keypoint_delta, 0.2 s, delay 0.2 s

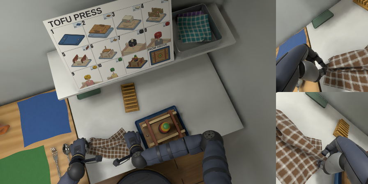R -41 1158 86, -6 100 0, -29 -2 96, 0, tips 16 39 123, 16 54 125, 7 44 66, -10 42 59, -21 41 53. L -257 1140 60, 9 99 6, 33 3 -94, 0, tips 16 -41 123, 16 -55 124, 7 -45 63, -10 -43 56, -22 -42 51. Base. Camera 1180, 1 96 30, 100 -1 0

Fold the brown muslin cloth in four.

R502501499t500503499i500497499m500500500r500500500l500500500 L500502501500500500500500500t501493497i501508497m500501501r500500500l500500500 B500500500
